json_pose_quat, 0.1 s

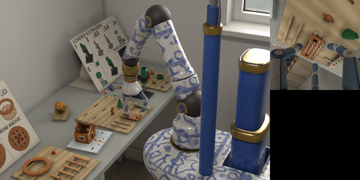R 409 -159 37, -1 3 -100, 4 -100 -3, 78, tips 0 -48 146, 41 24 146, -41 24 146. Base. Camera -475 1357 1085, 44 -76 -48, -88 -48 -4
{"arm": {"position": [0.409, -0.159, 0.037], "rotation": [0.017, -1.000, -0.018, 0.005], "gripper": 0.078, "thumb": [0.000, -0.048, 0.146], "index": [0.041, 0.024, 0.146], "middle": [-0.041, 0.024, 0.146]}, "base": [0.000, 0.000, 0.000]}

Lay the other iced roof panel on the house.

{"arm": {"position": [0.409, -0.159, 0.035], "gripper": 0.079, "thumb": [0.000, -0.047, 0.146], "index": [0.040, 0.024, 0.146], "middle": [-0.040, 0.024, 0.146]}}
